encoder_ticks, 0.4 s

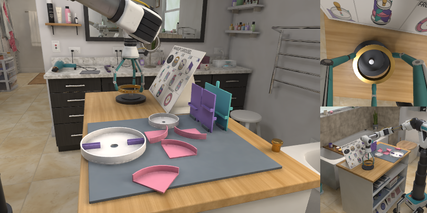R joints 53 47 -50 71 -116 92 15, 592 -343 939, -1 0 -100, -100 -1 1, 123, tips 0 -67 199, 59 35 199, -58 35 199. Torso joints 497. Base. Camera -496 -626 1219, 94 11 -32, 13 -99 3
2655,2584,1474,2857,727,3098,2216,123,0,-67,199,59,35,199,-58,35,199,497,0,0,2048

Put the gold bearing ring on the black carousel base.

2656,2572,1470,2841,717,3085,2212,107,0,-46,199,31,20,199,-29,20,198,497,0,0,2048
